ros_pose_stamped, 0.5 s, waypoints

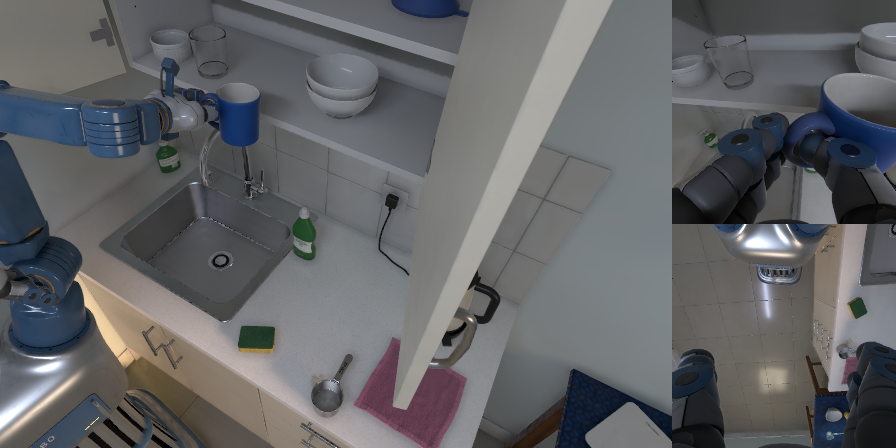R 304 60 593, 0 0 -100, 0 100 0, 115, tips 0 -72 116, 15 70 117, -15 70 117. L 195 517 656, -29 89 -36, 95 31 -1, 0, tips 0 16 115, 16 -5 118, -15 -8 119. Camera 806 100 1112, -38 56 -74, 79 60 5
right_pose: {position: {x: 0.3036, y: 0.0597, z: 0.5934}, orientation: {x: 0.000, y: -1.000, z: 0.000, w: 0.000}}
right_gripper: {position: 0.1146}
right_thumb: {thumb_x: 0.0000, thumb_y: -0.0716, thumb_z: 0.1158}
right_index: {index_x: 0.0153, index_y: 0.0704, index_z: 0.1174}
right_middle: {middle_x: -0.0153, middle_y: 0.0704, middle_z: 0.1174}
left_pose: {position: {x: 0.1947, y: 0.5169, z: 0.6560}, orientation: {x: -0.487, y: -0.667, z: -0.329, w: 0.459}}
left_gripper: {position: 0.0002}
left_thumb: {thumb_x: 0.0000, thumb_y: 0.0162, thumb_z: 0.1146}
left_index: {index_x: 0.0157, index_y: -0.0050, index_z: 0.1182}
left_middle: {middle_x: -0.0155, middle_y: -0.0082, middle_z: 0.1194}

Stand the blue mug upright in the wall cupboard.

right_pose: {position: {x: 0.3039, y: 0.0599, z: 0.5934}, orientation: {x: 0.000, y: -1.000, z: 0.000, w: 0.000}}
left_pose: {position: {x: 0.1663, y: 0.5450, z: 0.6825}, orientation: {x: -0.463, y: -0.680, z: -0.323, w: 0.467}}
left_gripper: {position: 0.0000}
left_thumb: {thumb_x: 0.0000, thumb_y: 0.0051, thumb_z: 0.1074}
left_index: {index_x: 0.0110, index_y: 0.0029, index_z: 0.1135}
left_middle: {middle_x: -0.0120, middle_y: 0.0067, middle_z: 0.1099}
